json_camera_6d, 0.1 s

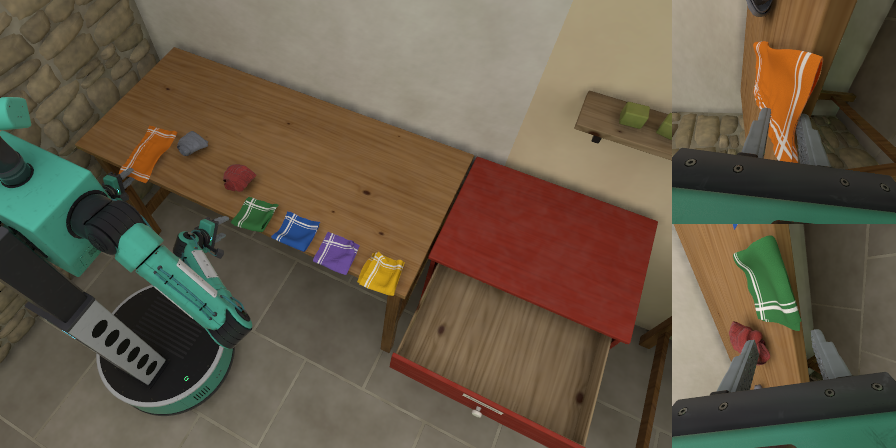R -409 12 1781, 38 -28 88, -26 88 39, 59. L -834 -201 1995, 36 -61 71, -6 74 67, 29. Base. Camera 2385, -4 -52 -85
{"right": {"position": [-0.409, 0.012, 1.781], "rotation": [0.886, 0.379, -0.267, -0.259, 0.882, 0.393], "gripper": 0.059}, "left": {"position": [-0.834, -0.201, 1.995], "rotation": [0.931, 0.282, -0.230, -0.060, 0.743, 0.666], "gripper": 0.029}, "base": [0.000, 0.000, 0.000]}

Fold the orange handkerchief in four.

{"right": {"position": [-0.409, 0.012, 1.781], "rotation": [0.886, 0.379, -0.267, -0.259, 0.882, 0.393], "gripper": 0.059}, "left": {"position": [-0.831, -0.205, 1.997], "rotation": [0.931, 0.283, -0.231, -0.060, 0.743, 0.667], "gripper": 0.026}, "base": [0.000, 0.000, 0.000]}
